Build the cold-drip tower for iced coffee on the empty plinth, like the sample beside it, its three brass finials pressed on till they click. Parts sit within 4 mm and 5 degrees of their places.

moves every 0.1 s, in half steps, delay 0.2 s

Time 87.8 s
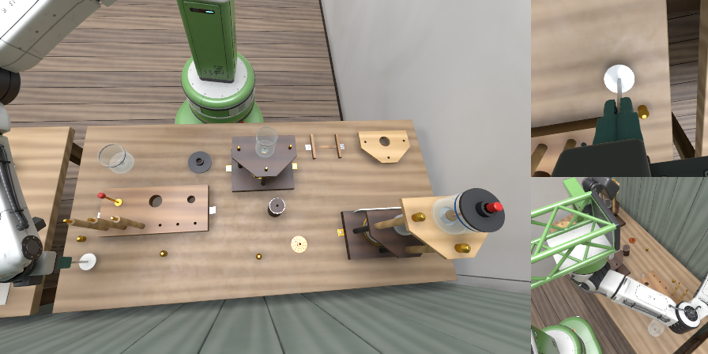C571 R375680245500600499400500494004e373597328

R498390501e477436505
R499390503
R501388502
R500388500
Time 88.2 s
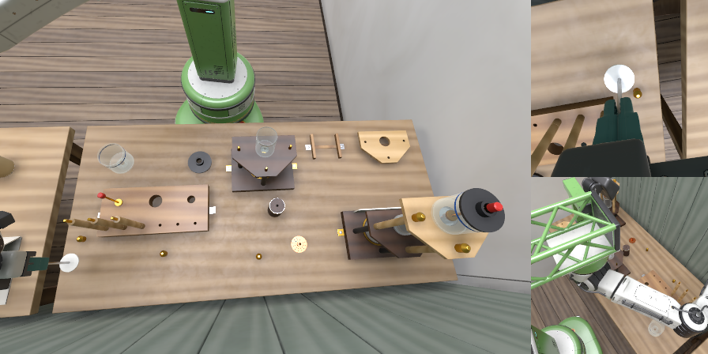C571 R374659246500600499400499494004e368586330

R500390500e493436500
R500396500e496438498
R500414500e497452499
R501438502
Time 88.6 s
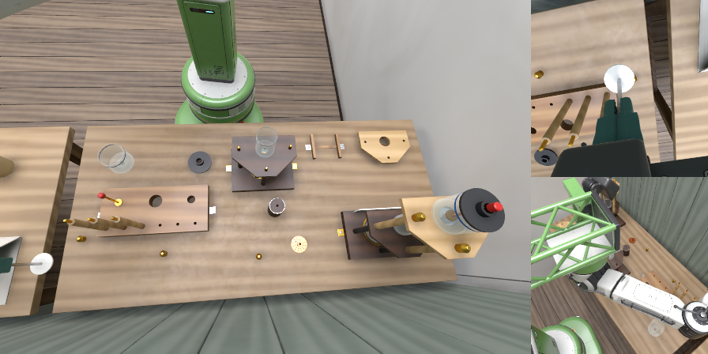C571 R375636246500600499400500494004e366574331

R499468503
R500488500
hold
hold
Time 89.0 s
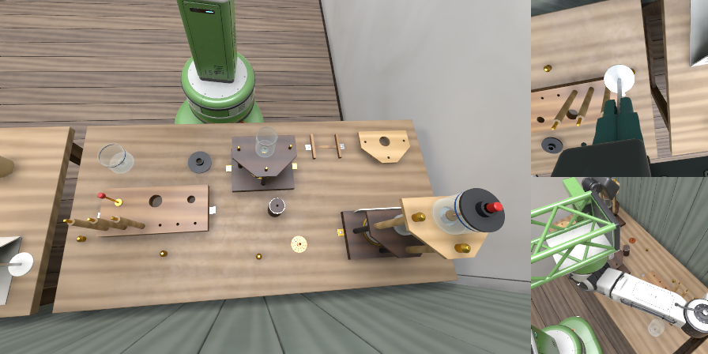C571 R375625246500600499400500494004e365566332

hold
B500501500
B498505500
B496511500
B493517500
B491522500
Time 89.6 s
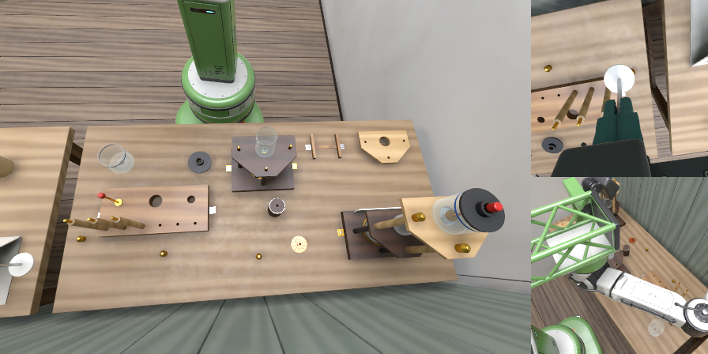C571 R375625246500600500400500494004e366566332

B489527500
B488532500
B486537500
B484541500
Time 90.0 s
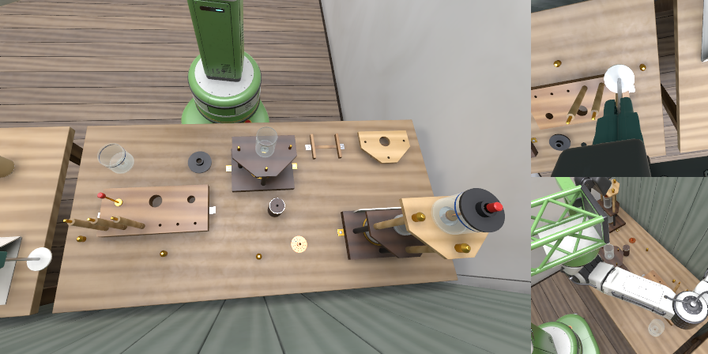C571 R387625249500600500400500494004e380566336

B482545500
B481548500
B480551500
B479553499
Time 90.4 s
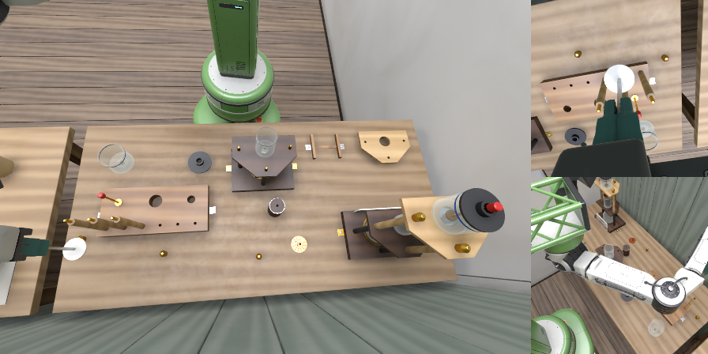C571 R403625254500600500400500494004e394566340

B479554499
B479554500
B479555500
B478555500
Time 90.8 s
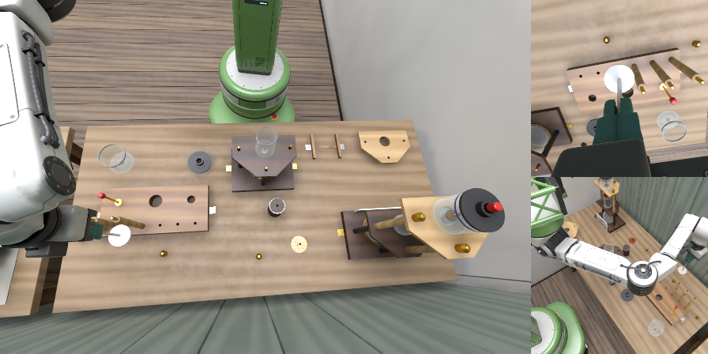C571 R427625262500600499400500494004e418566348

B478554500
B480552500
B481550500
R500500500 B482547500
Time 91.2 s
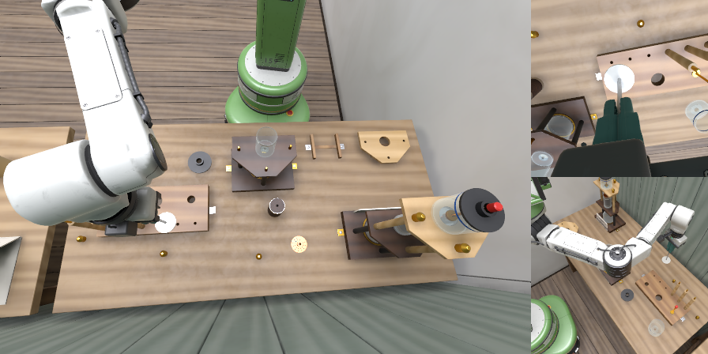C571 R452625270500600499400500494004e443566356

B483543500
B484540500
B486536500
B488531500
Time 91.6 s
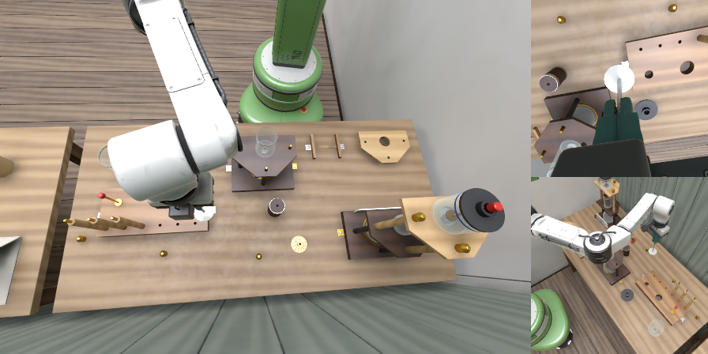C571 R473625276500600499400500494004e464566362

B490526500
B491520500
B494515500
B496509500
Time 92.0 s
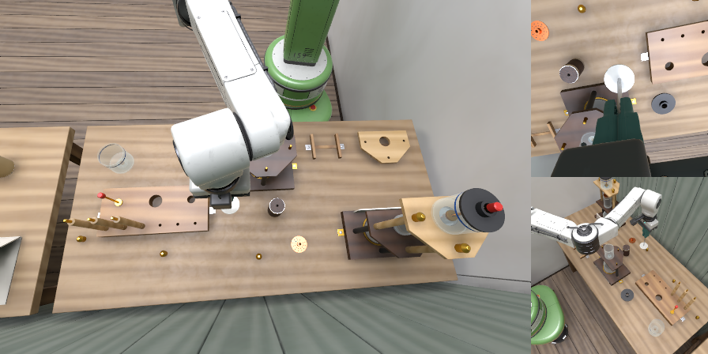C571 R487625281500600499400500494004e478566367

hold
hold
hold
hold
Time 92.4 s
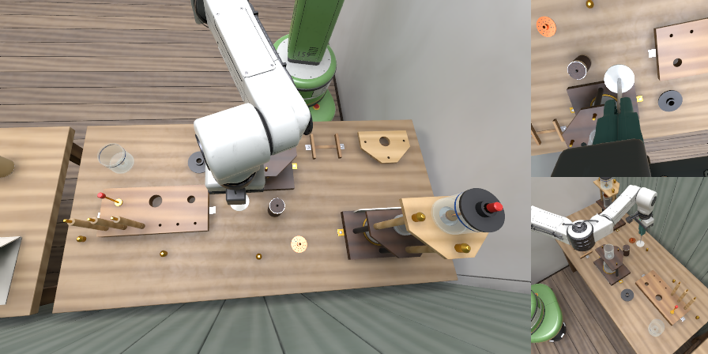C571 R492625282500600499400500494004e483566368

hold
hold
R508490519500506500500
R516482540500512500500
R522472564500520500500
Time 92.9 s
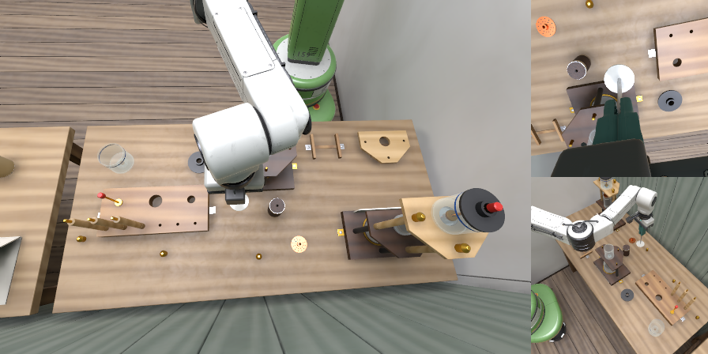C571 R492625282500600499400500494004e483566368

R529466579500526500500e470476567
R534464590502530499500e470476574
R536468593501530497500e475476571
R538472595501530497500e476478577
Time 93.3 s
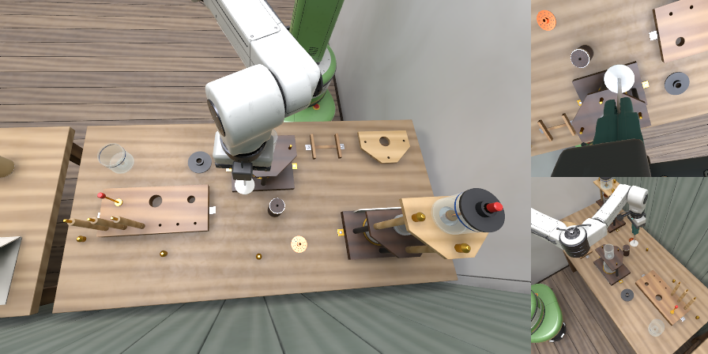C571 R496620294499600499400499507004e477563379

R537480598502530499500e481482574
R535490594502530499500e485488572
R533504584502528499500e488498563
R524520559502522499500e492506543
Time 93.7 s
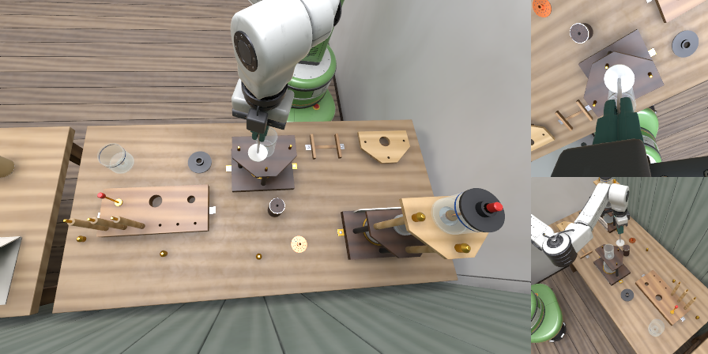C571 R504614314499600499404500529004e473559394

R513530532502514499500
R505522511502508499500
R502506503
hold
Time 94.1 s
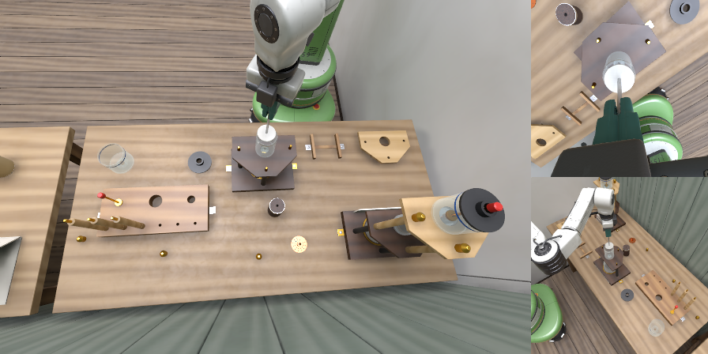C571 R509618326500600500410500544004e471560404

hold
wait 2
R498514501
R498528501
R500542500
